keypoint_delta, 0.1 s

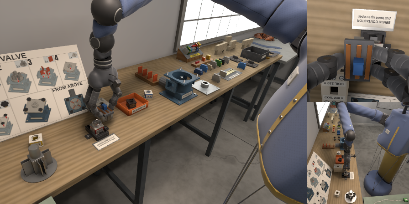R -142 463 647, 0 100 0, -71 0 -71, 37, tips 0 -30 176, 15 29 178, -15 30 178. Base. Camera 1424, 5 54 84, 99 -10 0

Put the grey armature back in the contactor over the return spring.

R477509485488500489509499509t500515496i500489497m500489497 B500500500
